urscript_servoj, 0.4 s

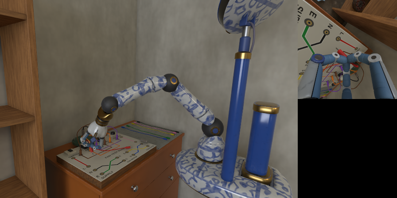R joints -30 42 34 78 -53 55 72, 516 444 1052, 47 8 -88, 87 14 48, 1, tips 0 -9 130, 8 2 133, -8 2 133. Torso joints 573. Base. Camera -158 940 1439, 55 -81 -18, -82 -57 4
servoj([-0.5289, 0.7251, 0.5972, 1.3592, -0.9226, 0.9601, 1.2564])
rq_move(252)
set_thumb([0.000, -0.009, 0.130])
set_index([0.008, 0.002, 0.133])
set_middle([-0.008, 0.002, 0.133])
set_torso([0.573])
set_base([0.000, 0.000, 0.0000])

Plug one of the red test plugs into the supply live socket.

servoj([-0.7174, 0.7158, 0.3352, 1.5880, -1.3569, 0.7132, 1.7712])
rq_move(255)
set_thumb([0.000, -0.008, 0.130])
set_index([-0.001, -0.001, 0.127])
set_middle([0.002, -0.001, 0.127])
set_base([0.000, 0.000, -0.0002])
